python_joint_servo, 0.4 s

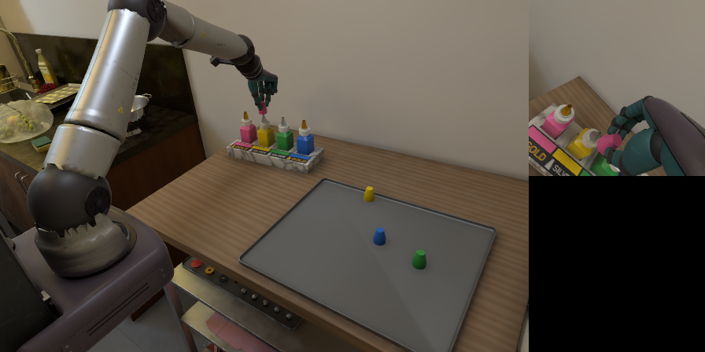R joints -18 52 -9 64 14 26 -9, 750 188 193, 4 1 -100, 97 24 4, 15, tips 15 32 124, 24 62 125, 6 62 125, -10 43 56, -22 42 51. Torso joints 771. Base. Camera -98 -552 627, 63 57 -53, 62 -78 -11
arm.servo_j([-0.321, 0.902, -0.149, 1.110, 0.240, 0.457, -0.154])
arm.gripper.move(0.015)
arm.move_thumb(0.015, 0.032, 0.124)
arm.move_index(0.024, 0.062, 0.125)
arm.move_middle(0.006, 0.062, 0.125)
arm.move_ring(-0.010, 0.043, 0.056)
arm.move_little(-0.022, 0.042, 0.051)
torso.move(0.771)
base.move(0.000, 0.000, 0.000)

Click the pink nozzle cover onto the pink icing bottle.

arm.servo_j([-0.480, 1.054, -0.256, 0.859, 0.202, 0.563, 0.052])
arm.gripper.move(0.000)
arm.move_thumb(0.017, 0.052, 0.118)
arm.move_index(0.022, 0.052, 0.121)
arm.move_middle(0.006, 0.051, 0.120)
